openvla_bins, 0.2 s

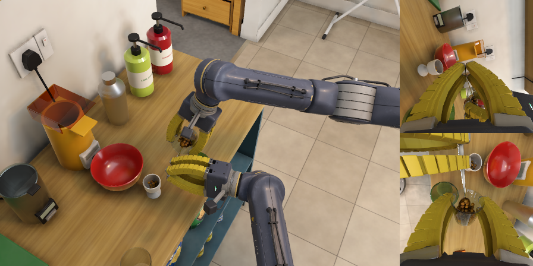R -44 28 1015, -35 63 69, -83 -55 8, 49. L -76 91 952, -96 -20 21, 0 -74 -68, 0. Camera 960, 0 -62 -78

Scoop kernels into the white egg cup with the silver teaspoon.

128 128 128 128 128 128 102 129 132 135 155 136 121 0
